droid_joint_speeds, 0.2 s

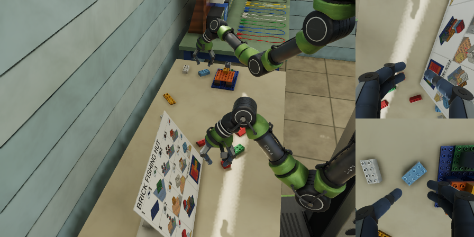R joints 59 37 68 29 -77 134, 456 -748 828, 0 1 -100, -98 21 0, 46, tips 0 -32 145, 12 30 146, -12 31 146. L joints -29 8 129 -19 -102 -160, 455 48 919, -1 0 -100, 100 1 -1, 35, tips 0 27 145, 12 -25 147, -12 -25 147. Torso joints 540. Base. Camera 556 705 1724, 4 -74 -67, -100 -1 -4

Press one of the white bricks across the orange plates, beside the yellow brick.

[-0.01, -0.01, 0.02, -0.01, 0.00, 0.01, 0.64, 0.000, 0.000, 0.000, 0.000, 0.000, 0.000, 0.000, 0.000, 0.000, 0.02, 0.00, 0.00, 0.02, 0.01, -0.01, 0.73, 0.000, 0.000, 0.000, 0.000, 0.000, 0.000, 0.000, 0.000, 0.000, 0.000, -0.037, -0.233, 0.01]
